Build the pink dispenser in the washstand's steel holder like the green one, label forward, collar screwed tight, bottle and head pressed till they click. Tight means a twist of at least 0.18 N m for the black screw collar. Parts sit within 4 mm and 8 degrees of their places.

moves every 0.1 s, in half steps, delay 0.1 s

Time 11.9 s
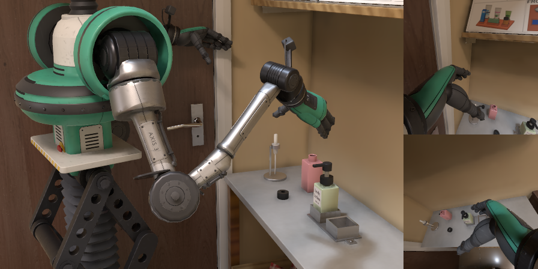C517 R560580547486562577598521501096t515488623i521606624m504606625r487607622l472604602e486598472 L514553646573564474443536426096t515512623i521394624m504394625r487393622l472396602e431602610

hold
R500504500e503496484 L500504500
R500514500e507490456 L500514500e494514508
R500528500e512492443 L500528500e491530513
R500538498e512502445 L500540500e491542515
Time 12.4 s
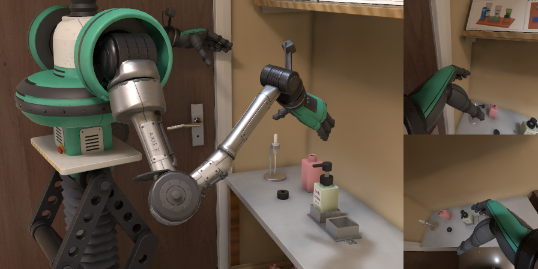C517 R560582547486562577598521501096t515488623i521606624m504606625r487607622l472604602e486597468 L514555646573564474443536426096t515512623i521394624m504394625r487393622l472396602e430604610

R500548500e507510450 L500550500e489550511
R502554500e505514458 L502554500e488550507
R502548500e506518470 L502548500e494546508
R500540500e507522480 L500542500e499544510
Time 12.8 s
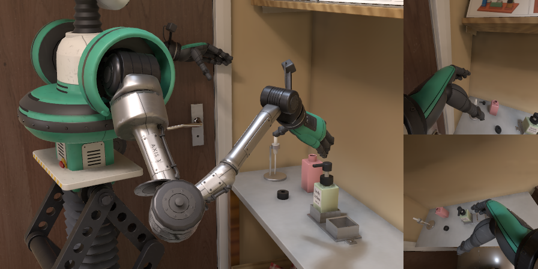C517 R560593547486562577598522501096t515488623i521606624m504606625r487607622l472604602e488598457 L514567646572564474443536426096t515512623i521394624m504394625r487393622l472396602e427614612

R500540500e505524482 L500542500e499544510
R500542500e505526484 L500542500e499544510
R500540500e505526486 L500540500e501544512
R500540500e505528488 L500540500e501544512
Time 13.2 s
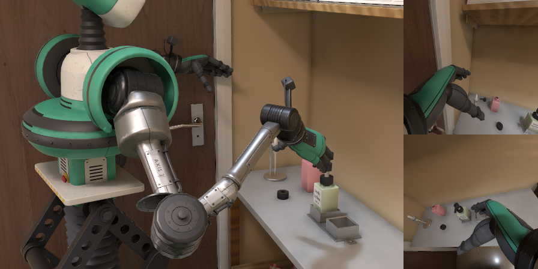C517 R560603547486562577598522501096t515488623i521606624m504606625r487607622l472604602e489604453 L514576646573564475443536426096t515512623i521394624m504394625r487393622l472396602e427624614

R500542498e503528488 L500542500e499544510
R500542500e503528488 L500542500e499544512
R500540500e505528490 L498540500e499544514
R500534500e507528490 L498532500e505542518
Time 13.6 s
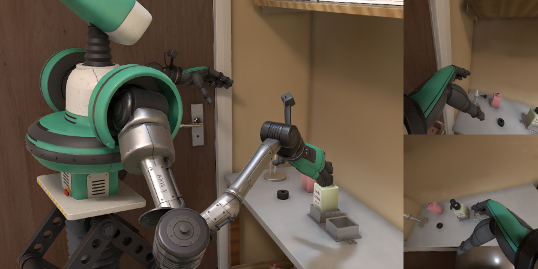C517 R560612547486562577598521501096t515488623i521606624m504606625r487607622l472604602e490610450 L514585646572564474443536426096t515512623i521394624m504394625r487393622l472396602e426634616

R498520500e508522493 L498520500e511534523
Re506508492 Le505516518
hold
L498498498
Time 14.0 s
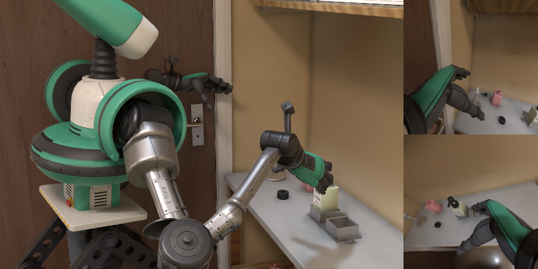C517 R560615547486562577598521501096t515488623i521606624m504606625r487607622l472604602e491614449 L514589646573564475443536426096t515512623i521394624m504394625r487393622l472396602e428641621

hold
hold
hold
Rr500499500
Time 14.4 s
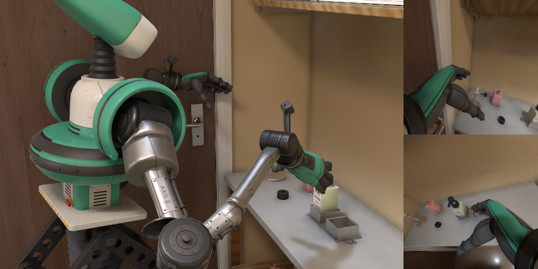C517 R560615547486562577598521501096t515488623i521606624m504606625r487607622l472604602e491614448 L514589646573564475443536426096t515512623i521394624m504394625r487393622l472396602e427641620

Ri501500500m501500500r500482501l500495503
Ri502500500r501452490l503467506
Ri502500500m502500500r502438461l507440489
Rr502458450l507444460
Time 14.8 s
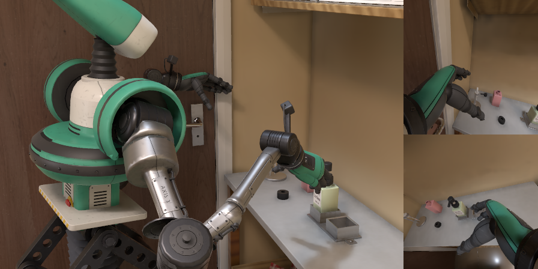C517 R560615547486562577598521501096t515488623i523605624m505606625r488569617l474581609e491614448 L514589646573564474443536426096t515512623i521394624m504394625r487393622l472396602e427641620

Rr501484463l502472455
Rr501498482l500497472
hold
Rr500500495l501500496
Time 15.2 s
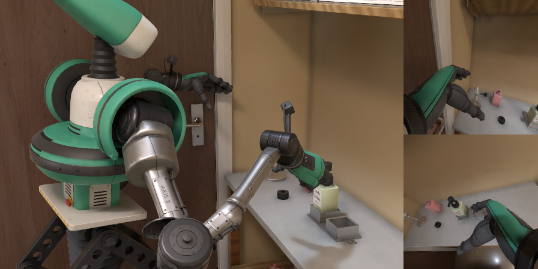C517 R560615547486562577598521501096t515488623i523606624m506606625r490540570l478540563e491614448 L514589646573564474443536426096t515512623i521394624m504394625r487393622l472396602e427641620

R498498502502500500500
R495494512506500504500
R490486523513498509500
R484478537523498514500e512502507
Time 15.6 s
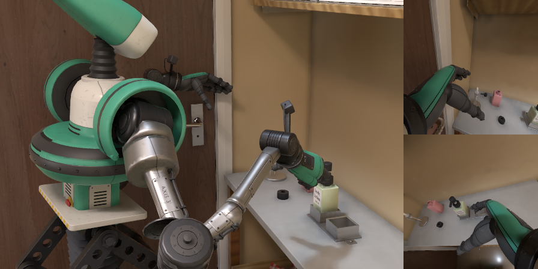C517 R559614549484559579597524502096t515488623i523606624m506606625r490540566l479539560e492614449 L514589646573564474443536426096t515512623i521394624m504394625r487393622l472396602e427641620

R475468548531498522500e514502507
R468456558536496528500e521504513
R464446566542494535500e525504518
R457438569545492543500e529504520
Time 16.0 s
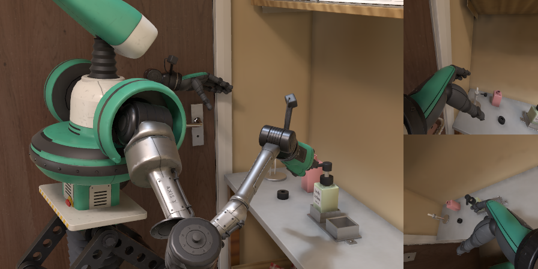C517 R553606560474536590591539512096t515488623i523606624m506606625r490540566l479539560e495615451 L514589646573564475443536426096t515512623i521394624m504394625r487393622l472396602e427641620

R451426569549490553500e533504522
R448416567550486563500e537504524
R446408563550484571500e538502527
R446400555549482581500e540498527
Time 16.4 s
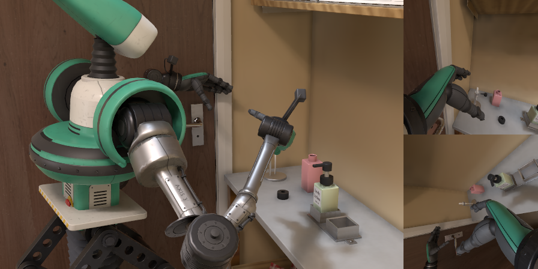C517 R542587575461488591567565537096t515488623i523606624m506606625r490540566l479539560e502615455 L514589646573564475443536426096t515512623i521394624m504394625r487393622l472396602e427641620

R449398549544478591500e544494529
R453400543538472599500e546490531
R460406537529468604500e546484531
R468414534521464612500e546480531
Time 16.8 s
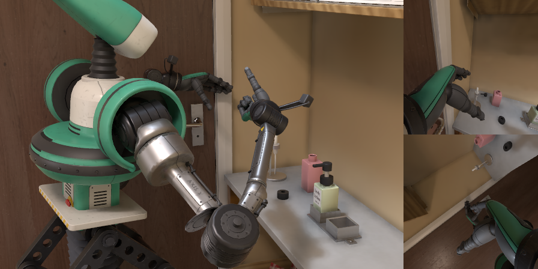C517 R531564584474438574507576565096t515488623i523606624m506606625r490540566l479539560e512614461 L514589646573564475443536426096t515512623i521394624m504394625r487393622l472396602e427641620

R476426535513462617500e546476531
R484438535502460620500e546472531
R489454539494458622500e544468529
R493470544488458623500e542460527
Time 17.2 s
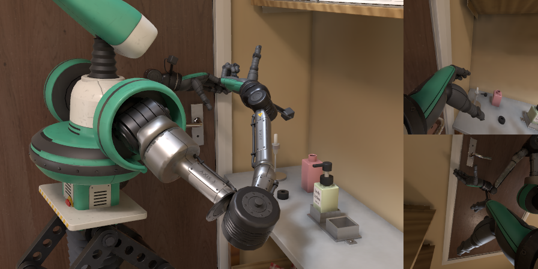C517 R528549592516429569432543560096t515488623i523606624m506606625r490540566l479539560e522608468 L514589646573564475443536426096t515512623i521394624m504394625r487393622l472396602e427641620

R495488546480460625500
R495504546472462624500
R495518546468466624500
R497530544464472622500
